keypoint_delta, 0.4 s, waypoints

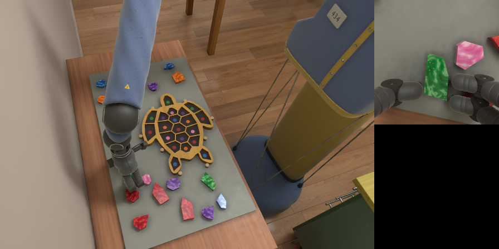R -138 920 363, 1 100 -3, 53 -3 -85, 34, tips 0 -28 158, 15 28 160, -15 28 160. Camera 1813, 6 84 53, 100 -8 0

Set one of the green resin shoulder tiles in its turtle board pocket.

R501513500497501503502501495t500500501i500500501m500500501
